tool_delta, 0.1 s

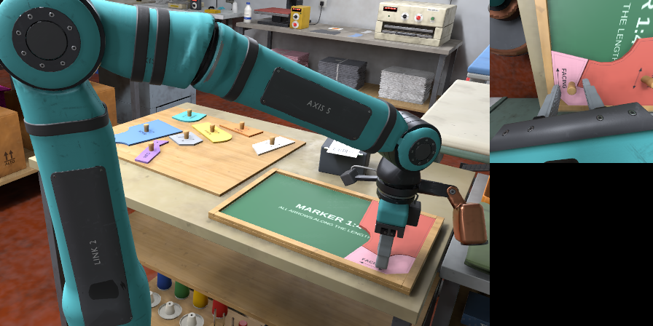R 277 488 704, 0 100 0, 33 0 95, 42. Camera 1322, 2 41 91, 100 -5 0

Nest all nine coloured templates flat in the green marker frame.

R501500484500500500500
